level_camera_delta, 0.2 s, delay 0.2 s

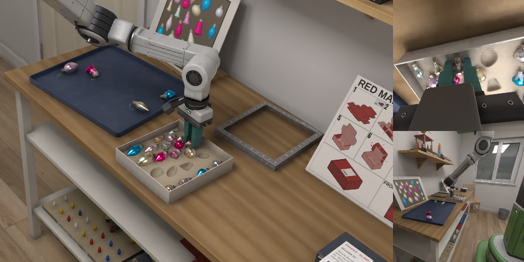R 77 1047 1404, 0 100 0, 65 0 -76, 20. Base. Camera 1087, 5 59 81, 100 -9 0

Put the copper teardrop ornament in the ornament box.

R501501500500500500504 B500500500
